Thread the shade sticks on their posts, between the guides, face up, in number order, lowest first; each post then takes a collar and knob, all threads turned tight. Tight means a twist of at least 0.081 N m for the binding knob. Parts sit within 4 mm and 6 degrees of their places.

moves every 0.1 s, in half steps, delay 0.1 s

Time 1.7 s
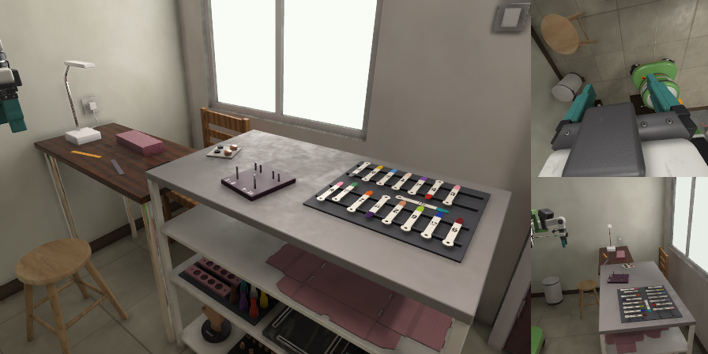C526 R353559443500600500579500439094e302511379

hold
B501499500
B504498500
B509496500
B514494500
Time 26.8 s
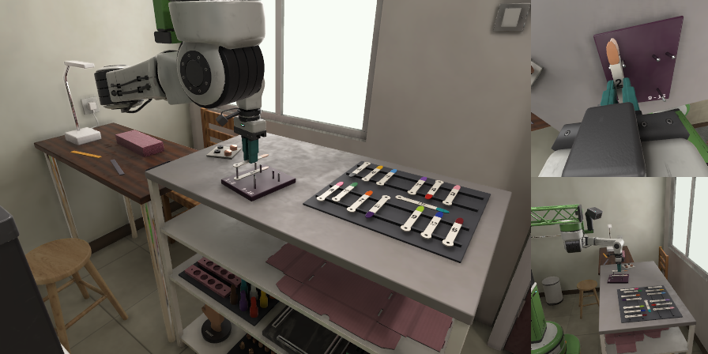C526 R490603491500600500565500424015e415539456

R500512500
R500510500
R500510500
R500512500
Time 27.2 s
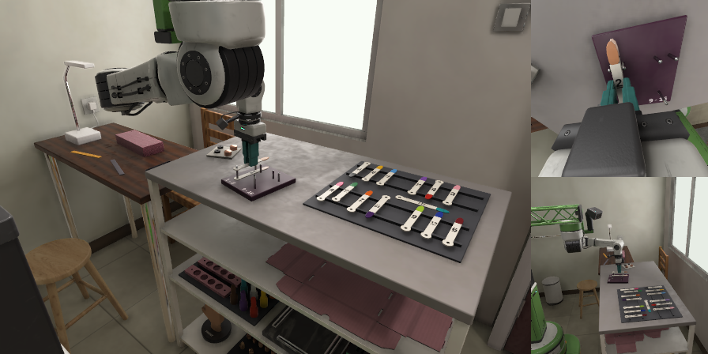C526 R490605491500600500565500424015e416540455

R500512500
R500510500
R500510500
R500510500
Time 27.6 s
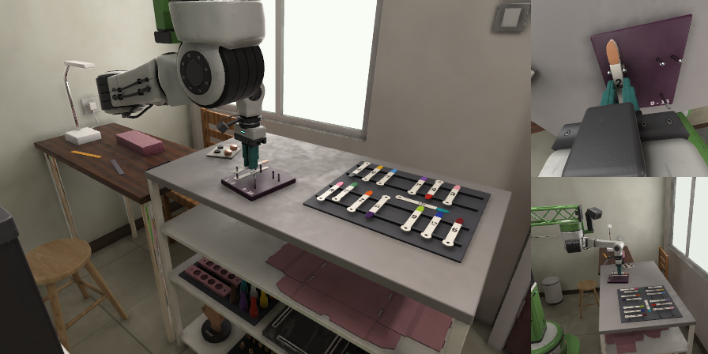C526 R490608491500600500565500424015e416542455

R500512498
R500512498
R500510500
R500510500
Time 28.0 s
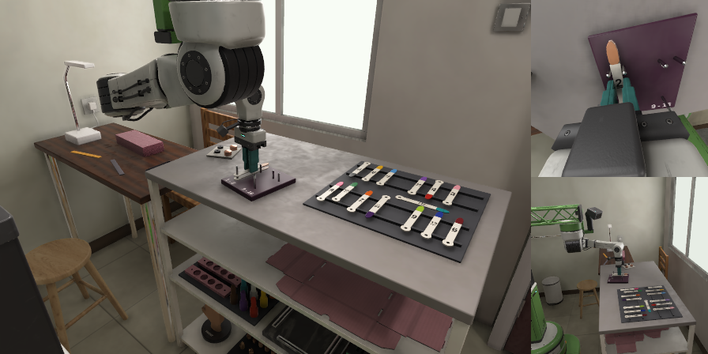C526 R490610491500600500565500424015e416543455

R500512500
R500510500
hold
hold
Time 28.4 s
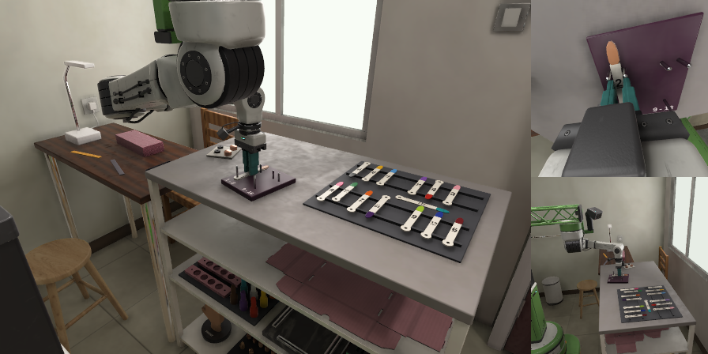C526 R490613491500600500565500424015e416545455

R500500500500500500510
R500500500500500500509
hold
hold
hold
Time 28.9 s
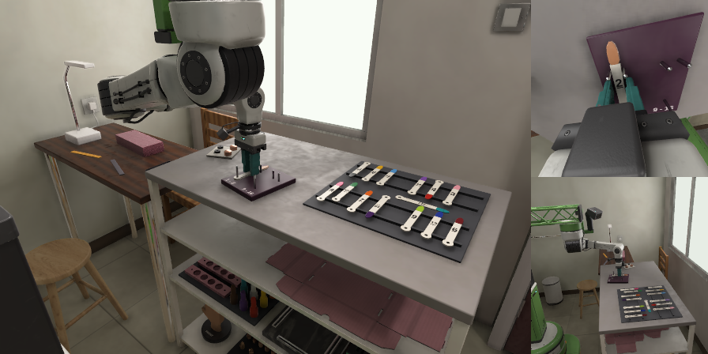C526 R490613491500600500565500424025e416545454

hold
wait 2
R500484498
R502468498
R508448497
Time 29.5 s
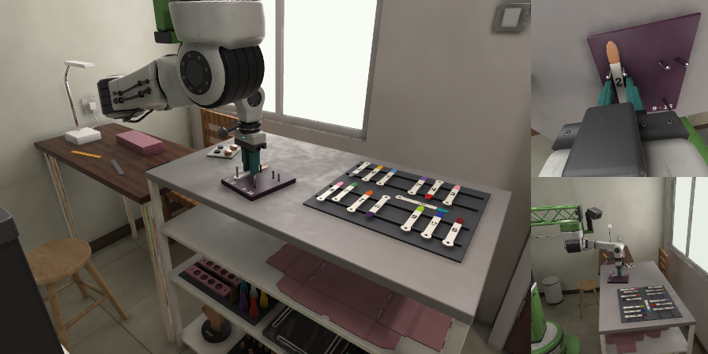C526 R490611491500600500565500424024e416544455

R522438494e508464522
R553444486500498500500
R583460478500496500500
R600480473
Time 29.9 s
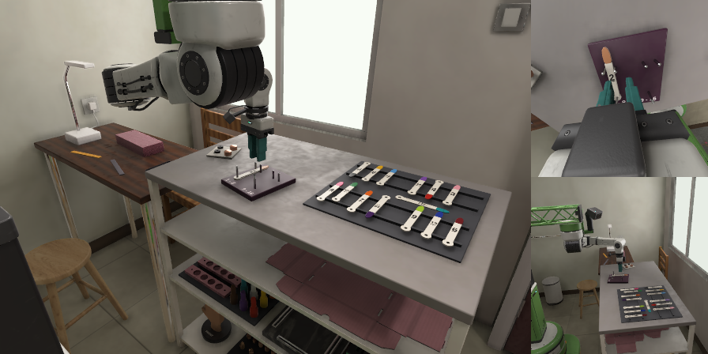C526 R498599489500600500566500425024e418538459

R604492473500496500500e579508563
R604498473500496500500e586506560
R604498473500496500500e592506556
R604500471500496500500e596510549
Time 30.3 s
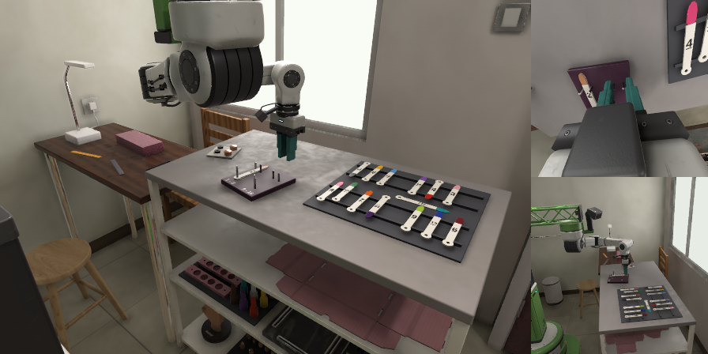C526 R520597483500600500568500427024e435539472

R604500473500496500500e597512543
R604500473500496498500e603508537
R604500473500496498500
R604498471
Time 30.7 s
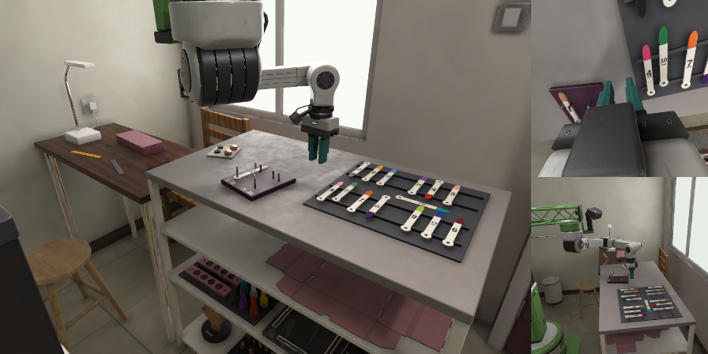C526 R542598477500600500570500429024e457541482

R604498471500496500500
R604500471e607498512
R604500473500496498500
R604498473500496498500
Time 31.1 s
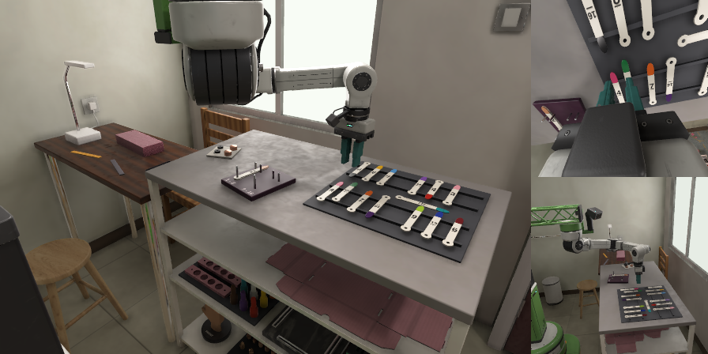C526 R564598470499600500572500431024e480542486

R604498473
R604500471502496500500e607494484
R602500471e603492479
R604498473500496498500e600490473
